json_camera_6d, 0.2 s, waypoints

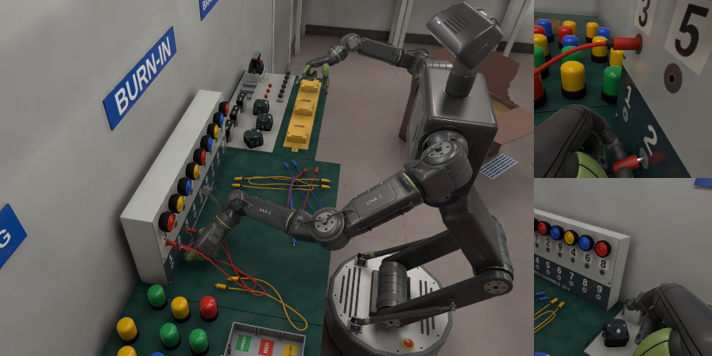R 167 -341 1564, -26 95 18, -95 -22 -23, 72, tips 15 -12 123, 16 105 124, 6 44 75, -10 40 66, -21 39 60. L -240 221 1243, -68 46 57, 18 -65 74, 1, tips 18 -34 106, 19 -55 108, 7 -45 63, -10 -43 56, -22 -42 51. Base. Camera 1030, 1 -74 -67
{"right": {"position": [0.167, -0.341, 1.564], "rotation": [0.174, 0.231, -0.957, -0.950, -0.216, -0.225], "gripper": 0.072, "thumb": [0.015, -0.012, 0.123], "index": [0.016, 0.105, 0.124], "middle": [0.006, 0.044, 0.075], "ring": [-0.010, 0.040, 0.066], "little": [-0.021, 0.039, 0.060]}, "left": {"position": [-0.240, 0.221, 1.243], "rotation": [-0.709, -0.606, -0.360, 0.181, -0.650, 0.738], "gripper": 0.001, "thumb": [0.018, -0.034, 0.106], "index": [0.019, -0.055, 0.108], "middle": [0.007, -0.045, 0.063], "ring": [-0.010, -0.043, 0.056], "little": [-0.022, -0.042, 0.051]}, "base": [0.000, 0.000, 0.000]}

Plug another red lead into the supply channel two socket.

{"right": {"position": [0.167, -0.341, 1.563], "rotation": [0.169, 0.238, -0.957, -0.949, -0.224, -0.223], "gripper": 0.071, "thumb": [0.015, -0.012, 0.123], "index": [0.016, 0.106, 0.124], "middle": [0.006, 0.044, 0.075], "ring": [-0.010, 0.040, 0.066], "little": [-0.021, 0.039, 0.060]}, "left": {"position": [-0.243, 0.215, 1.238], "rotation": [-0.708, -0.609, -0.358, 0.187, -0.650, 0.737], "gripper": 0.000, "thumb": [0.020, -0.051, 0.096], "index": [0.023, -0.039, 0.098], "middle": [0.007, -0.045, 0.063], "ring": [-0.011, -0.042, 0.056], "little": [-0.021, -0.041, 0.052]}, "base": [0.000, 0.000, -0.001]}
